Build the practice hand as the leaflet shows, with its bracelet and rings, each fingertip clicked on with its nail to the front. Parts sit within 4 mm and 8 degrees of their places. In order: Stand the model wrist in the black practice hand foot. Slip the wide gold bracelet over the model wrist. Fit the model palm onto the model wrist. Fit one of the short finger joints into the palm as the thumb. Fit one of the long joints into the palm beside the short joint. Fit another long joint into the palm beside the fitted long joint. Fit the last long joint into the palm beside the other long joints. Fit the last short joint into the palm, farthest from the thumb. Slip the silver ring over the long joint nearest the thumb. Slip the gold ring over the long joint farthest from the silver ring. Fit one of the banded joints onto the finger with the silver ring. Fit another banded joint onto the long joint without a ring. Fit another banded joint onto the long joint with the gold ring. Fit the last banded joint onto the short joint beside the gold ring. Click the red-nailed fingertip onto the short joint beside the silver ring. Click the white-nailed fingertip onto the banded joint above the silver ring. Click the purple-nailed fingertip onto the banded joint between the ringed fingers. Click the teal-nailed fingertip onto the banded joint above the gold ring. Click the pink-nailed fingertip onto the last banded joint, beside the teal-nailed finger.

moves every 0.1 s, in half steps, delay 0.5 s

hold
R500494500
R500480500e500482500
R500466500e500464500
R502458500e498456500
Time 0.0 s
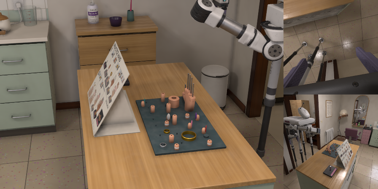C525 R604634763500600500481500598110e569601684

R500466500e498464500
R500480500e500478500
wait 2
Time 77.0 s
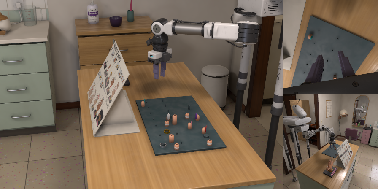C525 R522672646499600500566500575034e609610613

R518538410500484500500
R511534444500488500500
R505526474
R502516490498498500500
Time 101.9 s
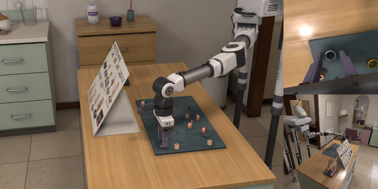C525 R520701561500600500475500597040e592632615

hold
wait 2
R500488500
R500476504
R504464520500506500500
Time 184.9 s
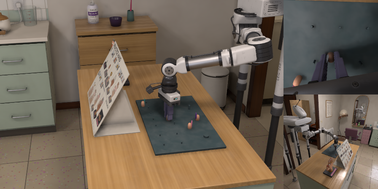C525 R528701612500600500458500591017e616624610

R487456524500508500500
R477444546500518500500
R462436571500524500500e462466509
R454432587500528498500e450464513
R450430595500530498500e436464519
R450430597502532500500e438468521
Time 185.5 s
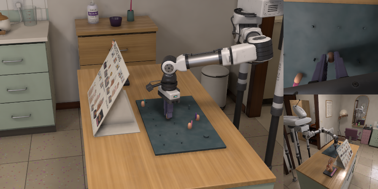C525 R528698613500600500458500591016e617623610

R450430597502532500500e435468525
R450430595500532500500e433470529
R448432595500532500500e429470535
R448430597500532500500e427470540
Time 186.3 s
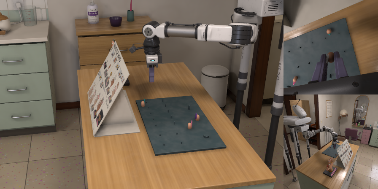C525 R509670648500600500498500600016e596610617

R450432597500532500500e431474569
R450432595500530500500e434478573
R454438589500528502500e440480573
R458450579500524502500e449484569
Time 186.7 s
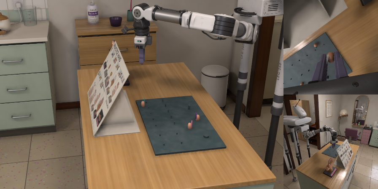C525 R497653670500600500524500597016e577602629

R463472569500524500500e455494563
R465492567500526500500e457504559
R458508579500528500500e455512567
R450514595500530502500e446516585
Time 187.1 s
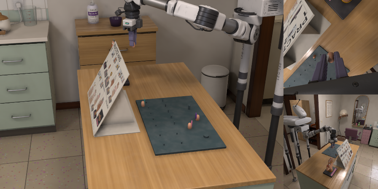C525 R488641688500600500542500591016e566599640

R444518607500532502500e444518603
R442518611500536500500e452520617
R448516599500534500500
R456512583500528502500
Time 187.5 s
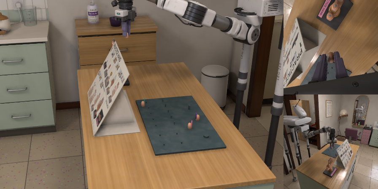C525 R480636703500600500558500581016e555597654

R469510557500518502500
R481506534500510502500
R490502514
R494500506500502502500
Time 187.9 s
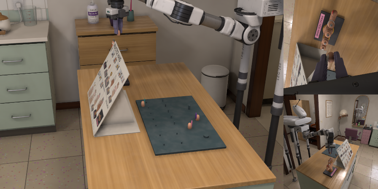C525 R469639724501600500576499565016e544601675

hold
hold
hold
R500506500502510500500
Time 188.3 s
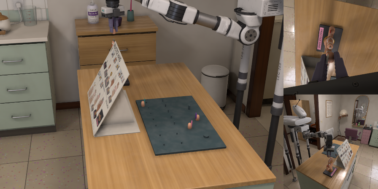C525 R463641735500600500583500556016e540604692

R500512500500520500500
R500522500500534498500
R500528500500540498500
R500526500500532500500e498508488
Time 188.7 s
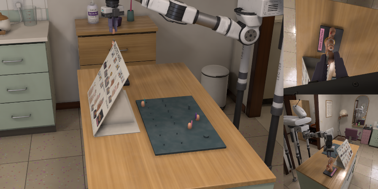C525 R463641736500600500583501555016e540604693

R500522500500518502500e500502486
R502518502
R500518500
hold
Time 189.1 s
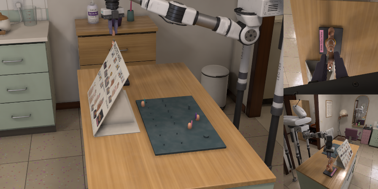C525 R463644736500600500592500540016e539606693

R500506500500500498500
R500504500
hold
R500504498500500500500
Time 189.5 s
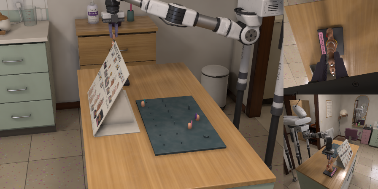C525 R463649736499600500596501529016e539607690

hold
R500510500
R500516500
R500518498
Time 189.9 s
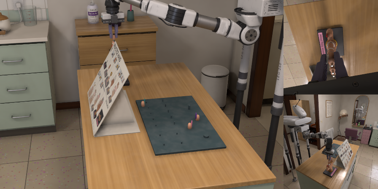C525 R463649736500600500596500529016e539608690

R498520498
hold
hold
R500506500
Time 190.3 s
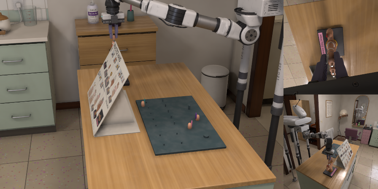C525 R463650736500600500596500528016e539608690

R500502500
R500498500
R500494500
hold
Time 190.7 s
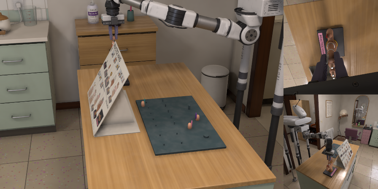C525 R463651736500600500596500528016e539609689

hold
hold
R500500500500500500511
R500502500
hold
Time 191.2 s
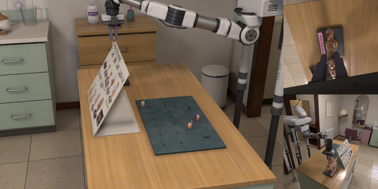C525 R463651736500600500596500528016e539609690

hold
hold
hold
hold
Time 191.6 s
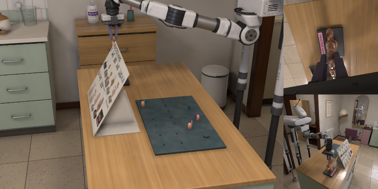C525 R463651736500600500596500528018e539609690

R500488500
R500472498500500500504
R504456494
R510450486
R523460472500498500500e513472464
R533480459500496500500
R537500451500496500500
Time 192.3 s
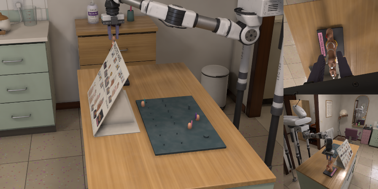C525 R463650736500600500596500529027e539609690

R539512447500496500500
R551524433500496500500e530500401
R566532417500494498500e546502383
R576538404500494498500e559506377
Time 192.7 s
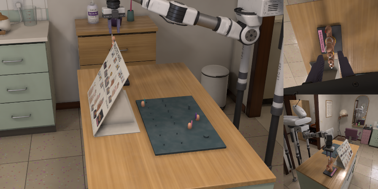C525 R465641733500600500596500529031e540604688

R578540400502494498500e567512381
R578542398500494498500e576514388
R578540398500492498500e580516398
R580540398500492498500e586518406
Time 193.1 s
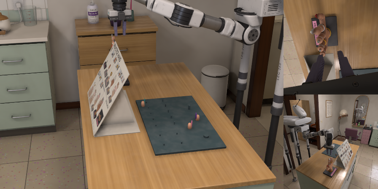C525 R474643722499600500595501532031e545603669

R580540398500494498500e592520412
R578542398500494498500e598522420
R578540398500494500500e604520428
R578542398500492500500e607524436
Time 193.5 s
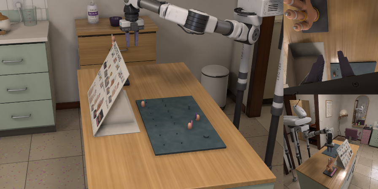C525 R492652699499600500593501537031e563605639

R578540398500492498500e611524444
R578540400500494498500e611526454
R578540400500494498500e613528462
R580540398500494498500e613526472
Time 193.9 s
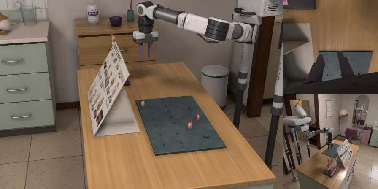C525 R506659680499600500591501541031e578608626

R580542398500492498500e614526480
R578540400500492500500e614528488
R578540400500494500500e610528496
R578540400500494500500e604524504
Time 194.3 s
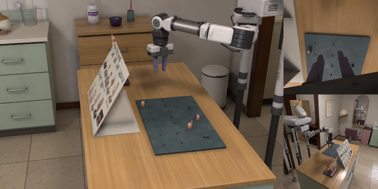C525 R525669657499600500589501546031e607615612

R576540402498494500500e594522510
R568540411498494498500e576520512
R556538427500494498500e562520511
R535534455500496500500
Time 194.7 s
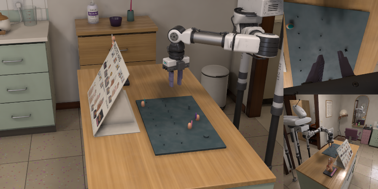C525 R539676638500600500587500550031e625620610

R514526480
R504516496
R502508498
hold
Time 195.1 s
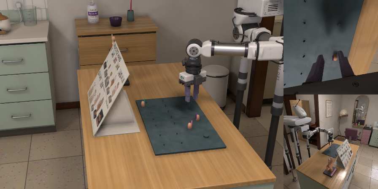C525 R555685618500600500585500553031e645625611

hold
R498500500
hold
hold
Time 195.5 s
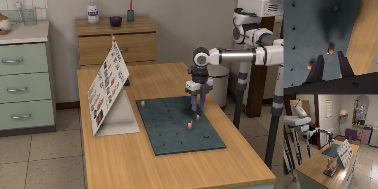C525 R559690612500600500584500555031e650628612

hold
R500510500
R500520500500498500500
R500534500
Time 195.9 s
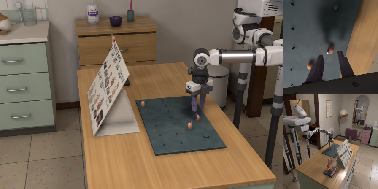C525 R559691612500600500584500555031e650628612

R500544500
R500540500
R500528500500500500469
R500514500
R500508500
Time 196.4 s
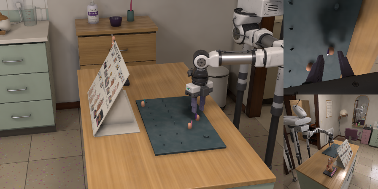C525 R559693612500600500583500555031e650629612

hold
hold
hold
hold
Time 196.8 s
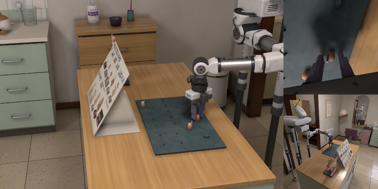C525 R559701612500600500583500555031e649633612

R500488502e498486498
R496476506
R479460526
R461452547
R442448573e436474487
R428450586e414470488
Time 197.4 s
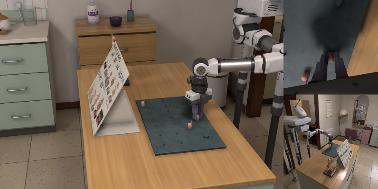C525 R559701612500600500583500555016e649634612

R422450596e402472490
R422452598e398478496
R422448596e392470504
R422452596e388470512
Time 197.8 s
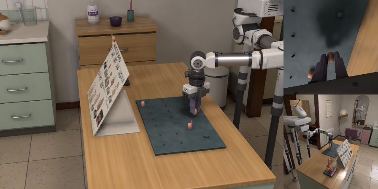C525 R556694617500600500583500555016e646630611

R420448596e386470520
R422450596e387470528
R422450596e389472536
R422450596e389470546
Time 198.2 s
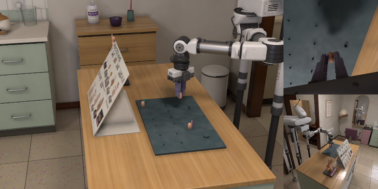C525 R540683636500600500583500555016e626624609

R422450596e393470554
R422450598e397470562
R422450596e400470570
R420452598e404476576
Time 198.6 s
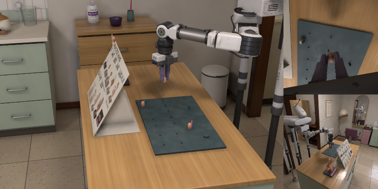C525 R524673656500600500583500555016e603618613

R420456598e408480584
R420460598e412480594
R420460598e420482600
R420460598e424484610
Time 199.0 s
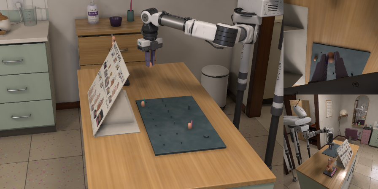C525 R507662676500600500583500555016e580611624

R418460600e429488621
R420462598e437490629
R426466588e449492629
R438472573e466492617
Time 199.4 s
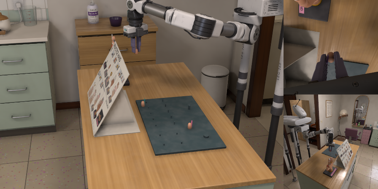C525 R491653696500600500583499555016e561607641

R457480549e478498588
R473488527e489498556
R486496512e495498528
R492498504e498500514
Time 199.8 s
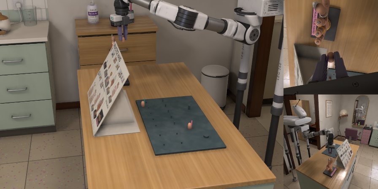C525 R474645717501600501583499555016e546604666

hold
R500500500
hold
hold
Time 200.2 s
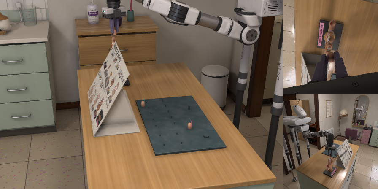C525 R465640729500600500583500555016e541603686

hold
R500508498
R500516498500502500500
R500524498
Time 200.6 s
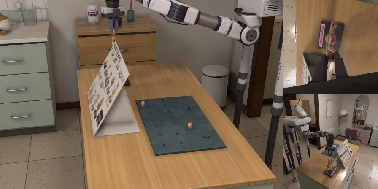C525 R464640730500600500583500555016e541603687

R500528498
R500526498
R500518498
R500514500
R500512500
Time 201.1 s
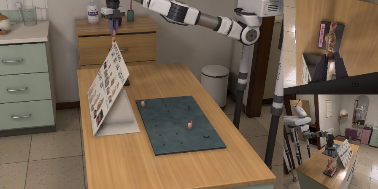C525 R464641729500600500584500555016e541604686

R500508500
hold
R500504500
hold
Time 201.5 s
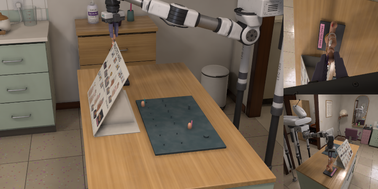C525 R464646729500600500584500555016e540606684

hold
R500510500
R500516500
R500518500
R500518500
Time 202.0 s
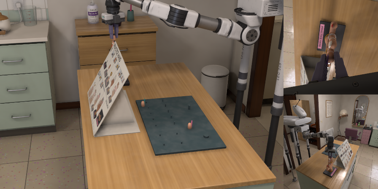C525 R464648729499600500584500555016e540607684

R500518498
R500516498
R500504500
R500500500
R500496500
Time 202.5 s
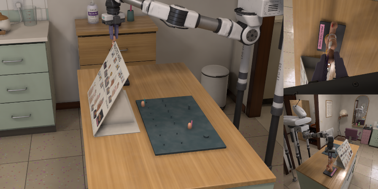C525 R464648729499600501584500555016e540608683

R500494500
hold
R500494500
hold
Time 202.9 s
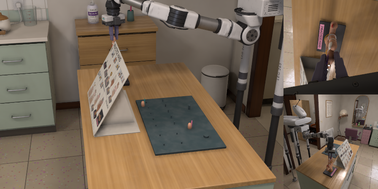C525 R464650729499600501584500555016e540608683

hold
R500500500500500500511
R500502500
hold
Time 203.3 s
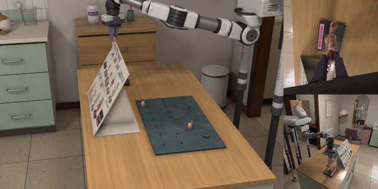C525 R464649729500600500584500555016e540608683

hold
hold
hold
hold
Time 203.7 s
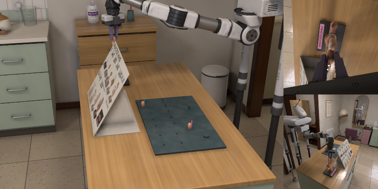C525 R464649729500600500584500555016e540608683

hold
R502488500
R502476500500500500504
R502462496500502500500
R506456486500506500500e508472498
R517458458500512500500
R530466429498518500500
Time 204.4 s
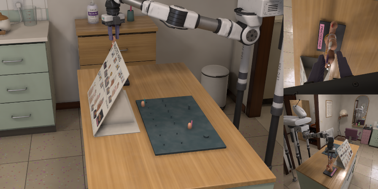C525 R464649729500600500584500555027e540608683

R542474403500524500500
R548478389500528500500e544484391
R551486381500530498500e554488391
R553492381500532498500e558494397
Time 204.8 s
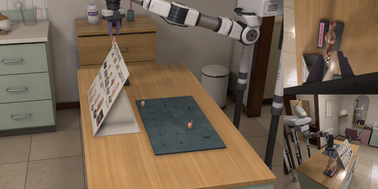C525 R465641727500600500585500552031e541605684

R553498381500532498500e560504403
R553500381500532498500e566506409
R553502381500530498500e566510417
R550508383500530500500e568514423
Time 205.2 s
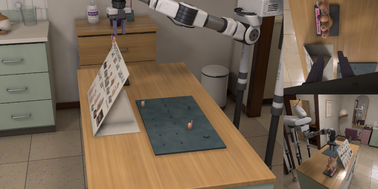C525 R474636707499600500593501536031e548601665

R548530389500530500500e564524429
R544554399500528498500e561536435
R538576411500524498500e559546441
R534592421500520500500e551554449
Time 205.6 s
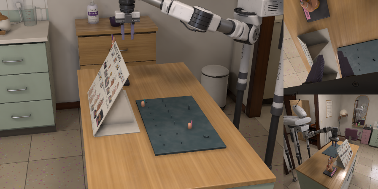C525 R486635679500600500599500512031e564601640

R527606437500516500500e545560457
R521614450500514500500e535564467
R515622468e525562477
R508624480500504500500e516558484
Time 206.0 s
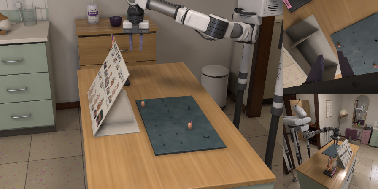C525 R494643660500600500600500494031e574606629

R506612490500504500500
R504592492
R502564496
R500538498
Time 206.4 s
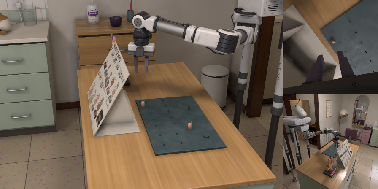C525 R500669647500600500598500482031e585621619

R500518500
R500508500
hold
hold
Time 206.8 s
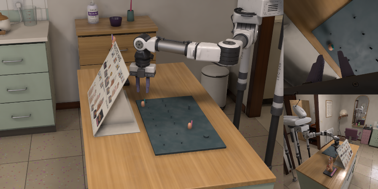C525 R501687645500600500598500480031e587630618

hold
R500506500
R500518500500498500500
R500532500
